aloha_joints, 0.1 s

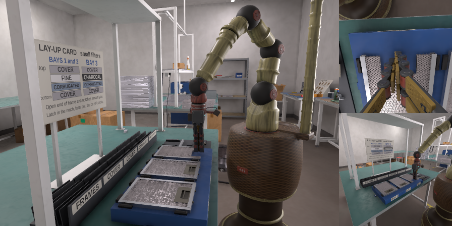R joints 11 -11 53 102 1 38 40, 437 -79 819, -2 1 -100, 79 62 -1, 0. Torso joints 114. Base. Camera 1150 582 1152, -63 -76 -17, -77 64 -2
[0.198, -0.196, 0.917, 1.780, 0.014, 0.655, 0.698, 0.00, 0.114, 0.000, 0.000, 0.000]

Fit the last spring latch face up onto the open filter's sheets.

[0.211, -0.243, 0.880, 1.804, 0.037, 0.716, 0.604, 0.00, 0.114, 0.000, 0.000, 0.000]
